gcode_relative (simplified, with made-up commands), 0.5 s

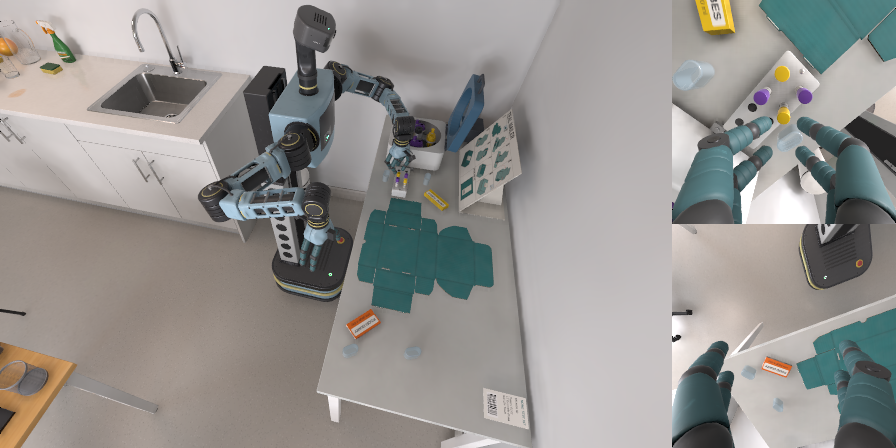R 218 -472 271, 0 0 -100, 34 94 0, 112, tips 19 -66 131, 19 66 131, -19 66 131, -19 -66 131. L 389 130 105, 0 0 -100, -72 -69 0, 25, tips 19 21 131, 19 -21 131, -19 -21 132, -19 21 132. Base. Camera 403 -987 1094, -16 59 -79, 97 25 -1

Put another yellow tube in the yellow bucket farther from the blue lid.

T2 G91 G1 X0.1 Y0.5 Z-12.3 A0.0 B0.0 C0.0 S25.3
